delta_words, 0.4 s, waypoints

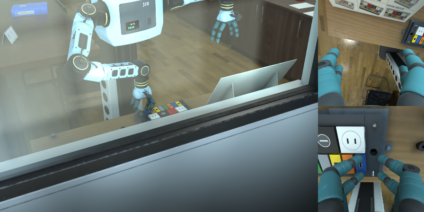R -100 906 1502, 1 100 0, -90 1 -44, 26, tips 19 -22 130, 19 20 130, -19 20 130, -19 -22 130. L 303 628 1723, 0 100 0, -81 0 -59, 112, tips 19 66 131, 19 -66 131, -19 -66 131, -19 66 131. Base. Camera 966, -1 51 86, 100 3 0

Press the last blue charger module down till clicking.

R left 1 down 11 tipleft 1 close 7t500503499i500496500m500496500r500506499 L right 0
